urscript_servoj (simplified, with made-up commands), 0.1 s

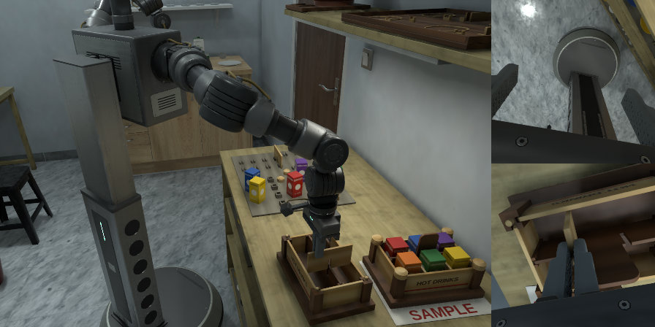R joints 87 123 -117 83 -62 5 87, 20 -756 148, 0 0 -100, 57 82 0, 5. L joints 136 29 -111 144 -59 25 -155, 338 189 415, 0 0 -100, 0 -100 0, 110. Torso joints 862. Base. Camera -637 -1092 770, 67 58 -46, 65 -76 -2
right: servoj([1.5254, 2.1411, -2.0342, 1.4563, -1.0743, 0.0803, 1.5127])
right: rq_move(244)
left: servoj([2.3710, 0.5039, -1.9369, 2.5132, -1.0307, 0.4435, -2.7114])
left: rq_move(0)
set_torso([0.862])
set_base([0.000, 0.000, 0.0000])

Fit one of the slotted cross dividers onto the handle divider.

right: servoj([1.5630, 2.1275, -2.1026, 1.4309, -1.0355, 0.0761, 1.5059])
right: rq_move(255)
set_base([0.000, 0.000, -0.0004])
